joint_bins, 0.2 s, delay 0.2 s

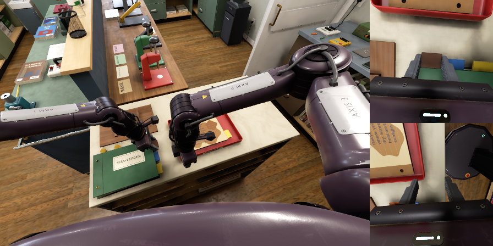R joints 92 18 -110 112 -71 -6 80, 354 -29 80, 0 0 -100, -97 -23 0, 52. L joints 84 44 -112 105 -46 -4 -110, 451 101 39, 8 -33 -94, -97 -22 0, 39. Torso joints 816. Base. Head -6 55. Camera 128 -6 656, 57 -6 -82, -10 -100 0

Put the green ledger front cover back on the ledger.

128 128 128 128 128 128 128 121 128 128 128 129 127 128 130 60 128 128 128 128 128 128
